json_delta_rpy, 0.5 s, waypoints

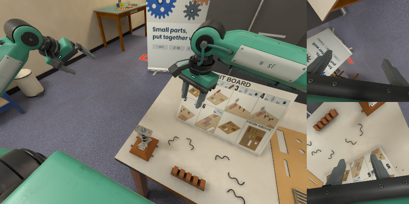R 502 58 1061, 0 0 -100, 47 88 0, 55. L 490 550 1095, 65 -6 -76, -53 67 -51, 110. Base. Camera 129 37 1386, 65 30 -70, 42 -91 0

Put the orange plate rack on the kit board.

{"right": {"position": {"x": -124.2, "y": -61.6, "z": -70.0}, "rotation": {"roll": 0.0, "pitch": 0.2, "yaw": -50.6}}, "left": {"position": {"x": -0.1, "y": -0.2, "z": 0.1}}, "base": {"forward": 0.1, "left": 0.2, "turn_left": 0.0}}
